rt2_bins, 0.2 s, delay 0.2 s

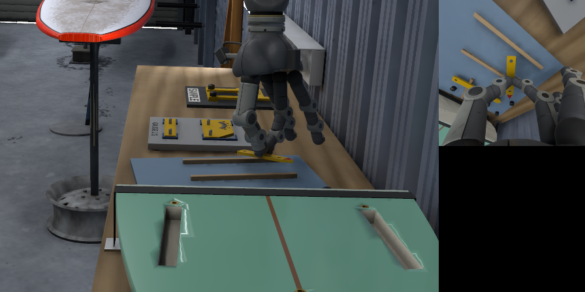R 587 255 64, 4 -13 -99, 72 69 -6, 0, tips 0 -11 175, 30 104 172, 0 8 178, -30 105 171. Camera 467 -882 414, 4 95 -30, 100 -3 5

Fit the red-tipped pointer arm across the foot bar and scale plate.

0 113 157 129 132 130 152 255 128 128 128 128 126 128 128 128 128 128 127 129
